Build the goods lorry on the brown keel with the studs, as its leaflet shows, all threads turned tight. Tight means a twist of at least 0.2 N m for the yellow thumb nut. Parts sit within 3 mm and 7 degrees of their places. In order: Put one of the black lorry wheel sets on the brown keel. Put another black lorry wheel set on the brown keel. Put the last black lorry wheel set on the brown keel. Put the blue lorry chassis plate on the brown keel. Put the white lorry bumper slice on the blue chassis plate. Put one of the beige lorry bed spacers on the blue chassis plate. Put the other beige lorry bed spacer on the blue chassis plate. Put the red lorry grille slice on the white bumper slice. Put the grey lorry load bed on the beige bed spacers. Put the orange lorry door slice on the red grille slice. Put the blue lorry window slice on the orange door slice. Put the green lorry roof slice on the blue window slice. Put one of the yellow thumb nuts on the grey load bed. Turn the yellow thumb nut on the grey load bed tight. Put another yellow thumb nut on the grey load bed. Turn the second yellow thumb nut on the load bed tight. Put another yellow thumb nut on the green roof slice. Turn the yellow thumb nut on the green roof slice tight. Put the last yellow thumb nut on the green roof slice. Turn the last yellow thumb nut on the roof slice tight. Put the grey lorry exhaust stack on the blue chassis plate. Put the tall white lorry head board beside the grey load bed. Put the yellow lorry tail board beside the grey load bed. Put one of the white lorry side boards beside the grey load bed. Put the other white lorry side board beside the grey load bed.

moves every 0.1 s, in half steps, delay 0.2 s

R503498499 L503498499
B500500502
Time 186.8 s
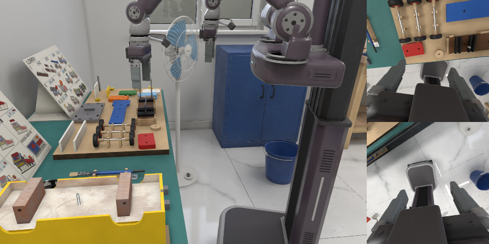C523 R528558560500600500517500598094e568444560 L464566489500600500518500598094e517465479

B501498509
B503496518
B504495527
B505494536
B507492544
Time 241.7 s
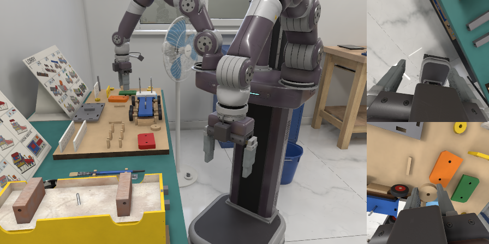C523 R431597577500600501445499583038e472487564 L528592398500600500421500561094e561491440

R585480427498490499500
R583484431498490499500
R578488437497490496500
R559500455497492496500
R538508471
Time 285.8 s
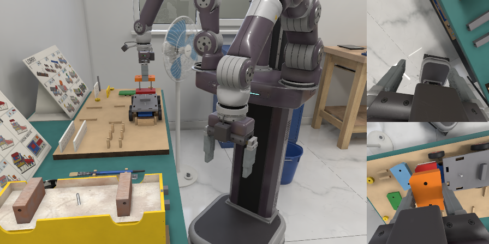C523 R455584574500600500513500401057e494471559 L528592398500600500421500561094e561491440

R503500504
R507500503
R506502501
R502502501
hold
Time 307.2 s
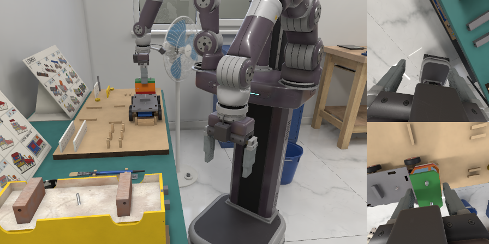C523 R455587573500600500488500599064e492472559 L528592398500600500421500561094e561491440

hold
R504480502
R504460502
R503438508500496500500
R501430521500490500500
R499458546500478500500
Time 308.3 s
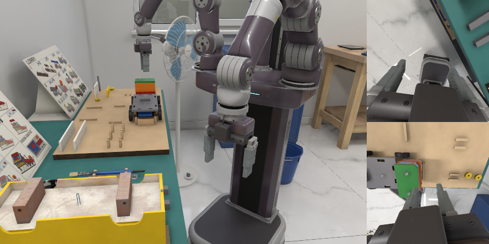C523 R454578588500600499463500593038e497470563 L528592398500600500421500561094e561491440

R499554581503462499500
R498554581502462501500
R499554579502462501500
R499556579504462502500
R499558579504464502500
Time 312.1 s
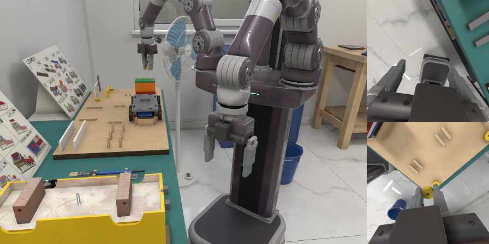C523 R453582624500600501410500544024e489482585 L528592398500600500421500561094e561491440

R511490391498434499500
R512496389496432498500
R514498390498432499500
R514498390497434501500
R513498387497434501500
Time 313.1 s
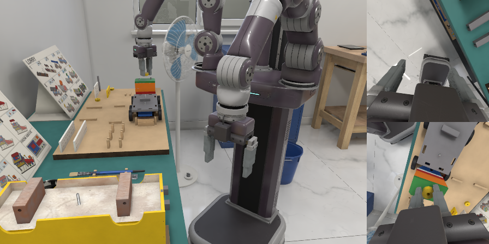C523 R457578566500600501427501432024e500468555 L528592398500600500421500561094e561491440

R513500387498434499500
R514508390498436499500
R513518398496438500500
R510542421496452500500
R507564448496468500500
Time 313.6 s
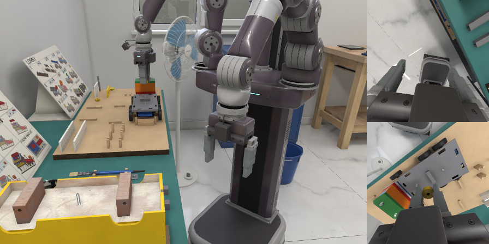C523 R460579537500600502479502402024e503467544 L529592398500600500421500561094e561491440

R504562473496482500500
R502544492
R502522501
hold
hold
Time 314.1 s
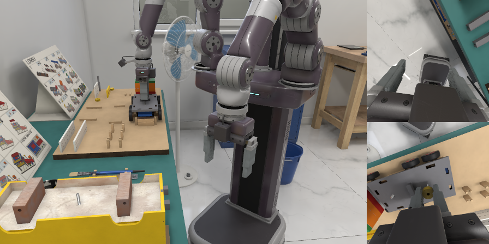C523 R461593527500600500500500400024e493473537 L528592398500600500421500561094e561490441

hold
hold
R501504498
R503510499
R502514501
R502514501
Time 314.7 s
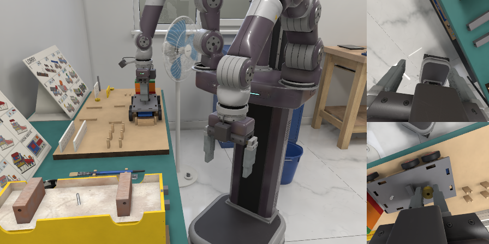C523 R461593527500600500500500400024e492474537 L529592398500600500421500561094e561491441

R502512501
R502510501
R502506501
hold
hold
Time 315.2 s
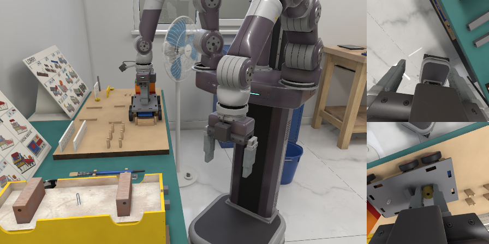C523 R461597527500600500500500400024e489476536 L529592398500600500421500561094e561490441

R502504501501546498500
R502504501500590500500
R502504501500608500500
R502504501500610500500
R502504501498610499490
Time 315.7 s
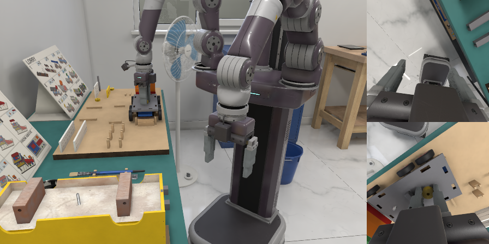C523 R461597527500600500468500405024e489476536 L529592398500600500421500561094e561491440

R502504501498610499500
R502504501498610499500
R504504502498608499500
R504504502500610500500
R504504502500610500500
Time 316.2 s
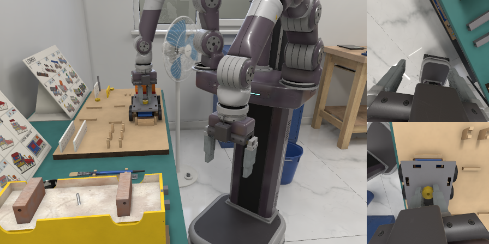C523 R461597527500600500401500488023e489476536 L529592398500600500421500561094e561491440

R504504502498610499500
R504504502498610499500
R504504502500610500500
R504504502500610500500
R504504502500610500500
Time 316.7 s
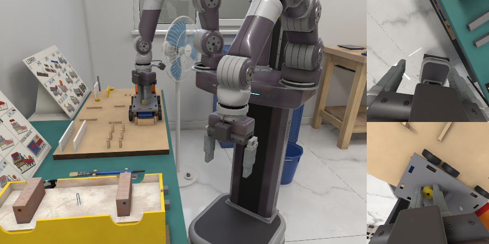C523 R461597527500600500430500571023e489476536 L529592398500600500421500561094e561491441

R504504502500610500500
R504504500500610500500
R504504500500610500500
R504504500500610500500
R504504500500610500500
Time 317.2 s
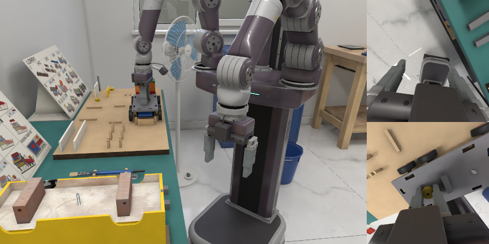C523 R461597527500600500524500597023e489477535 L529592398500600500421500561094e561491440

R504504500500610500500
R504504500500610500500
R504504500500608500500
R504504500500608500500
R503504499500610500500
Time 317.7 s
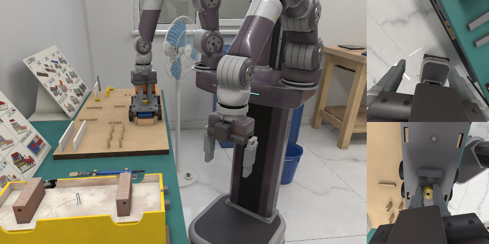C523 R461597527500600500595500530023e489477535 L529592398500600500421500561094e561491440

R503504499499610502500
R503504499499610502500
R503504499498602499500
R503502499498564499500
R503502499500524500500
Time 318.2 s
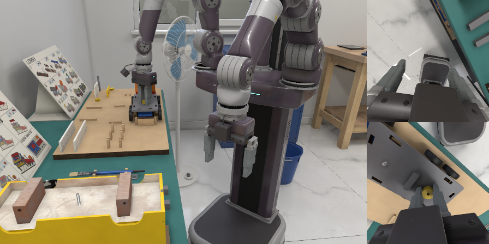C523 R461597527500600501576500435023e489477535 L529592398500600500421500561094e561491440

hold
hold
R503502499500456500510
R503502499500410500500
R502502501500392500500
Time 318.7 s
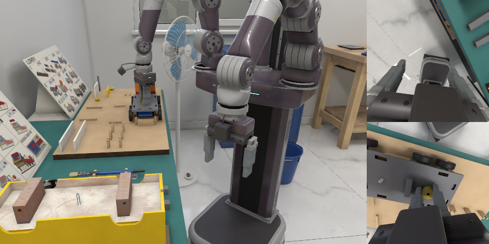C523 R461597527500600501554500416023e489477535 L529592398500600500421500561094e561491440

R501498503498390499500
R502498501498390499500
R502498501500390500500
R502498501500392500500
R502498501500392500500
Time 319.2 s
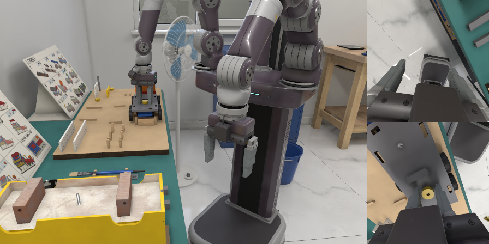C523 R461598527500600500600500495033e488477535 L529592398500600500421500561094e561490441

R502498501500390500500
R502498501500390500500
R504498502500390500500
R504498502500392500500
R502498501500392500500
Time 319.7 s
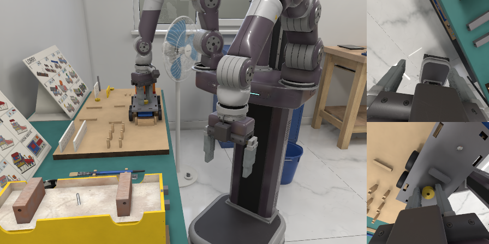C523 R461598527500600500556500583033e488477535 L529592398500600500421500561094e561490441

R502498501500392500500
R502498501500390500500
R501498503500390500500
R501498503500392500500
R502498501500392500500
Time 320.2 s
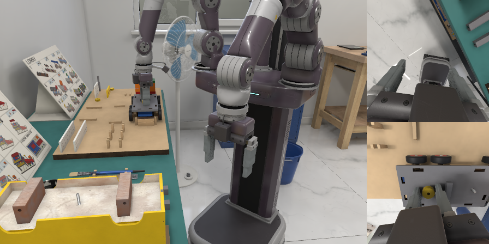C523 R461597527500600500459500591033e488476535 L529592398500600500421500561094e561490441

R502498501500390500500
R502498501502390501500
R502498501502392501500
R502498501500392500500
R502498501500390500500
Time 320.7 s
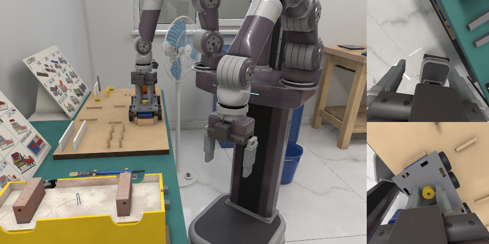C523 R461597527500600500401500512033e488476535 L529592398500600500421500561094e561490441

R502498501500390500500
R502498501500392500500
R502498501500392500500
R502498501500392500500
R502498501500406500483
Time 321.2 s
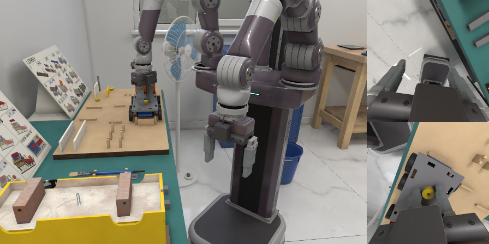C523 R461597527500600501438501421033e488476535 L529592398500600500421500561094e561490441

R502498501499482502500
R502498501497564501500
R502498501498602499500
R502498501500610500500
R502498501500610500490
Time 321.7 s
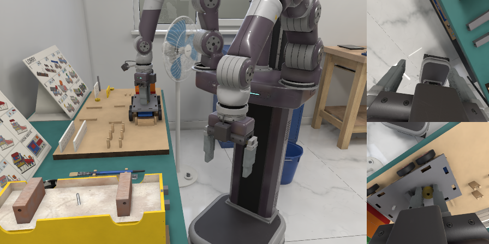C523 R461597527500600500470500405024e488476535 L528592398500600500421500561094e561491441

R502498501500608500500
R502498501500610500500
R502498501500610500500
R504498502500608500500
R504498502500608500500
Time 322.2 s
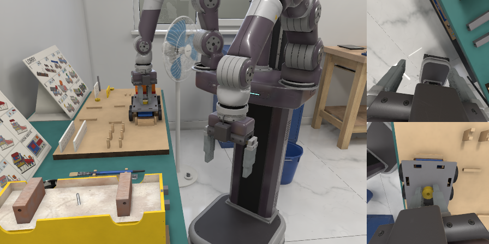C523 R461597527500600500401500486023e488476535 L528592398500600500421500561094e561490441

R504498502500610500500
R502498501500610500500
R504498502499608502500
R504498502499608502500
R504500502500610500500
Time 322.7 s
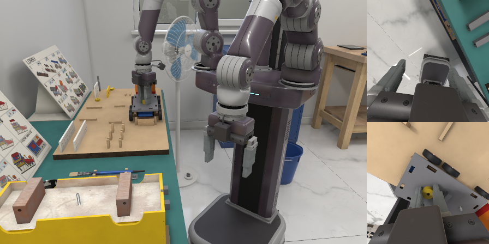C523 R461597527500600500429500571023e488476535 L528592398500600500421500561094e561490441

R502500501500610500500
R504498502500610500500
R503498499500608500500
R503498499500608500500
R503498499500610500500
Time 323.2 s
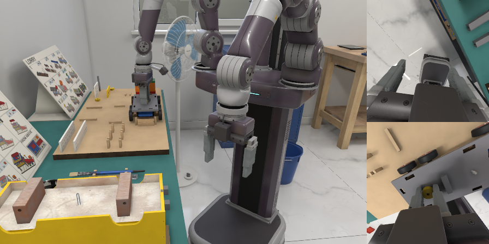C523 R461597527500600500523500597023e488476535 L528592398500600500421500561094e561490441

R503498499500610500500
R503498499500610500500
R503498499500608500500
R503498499500608500500
R503498499500610500500
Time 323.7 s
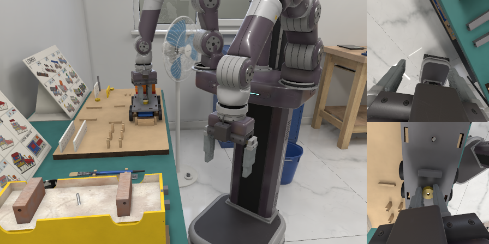C523 R461597527500600500595500530023e488476535 L528592398500600500421500561094e561491440

R503498499500610500500
R501498498500610500500
R501498498500602500500
R501498498500562500500
R500498500500522500500
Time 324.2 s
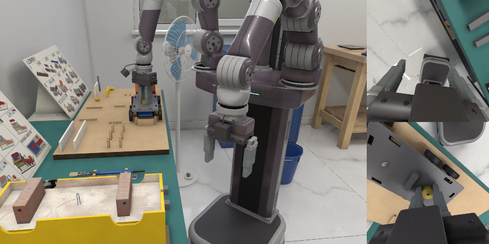C523 R461597527500600500575500434023e488476535 L528592398500600500421500561094e561491440

hold
hold
R500498500500454500510
R501498498500408500500
R503500499498392499500
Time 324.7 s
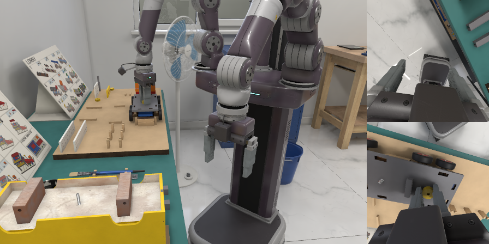C523 R461597527500600501554501416023e488476535 L529592398500600500421500561094e561491440

R502500501498390499500
R501498503500390500500
R502498501500390500500
R502498501500390500500
R502498501500390500500
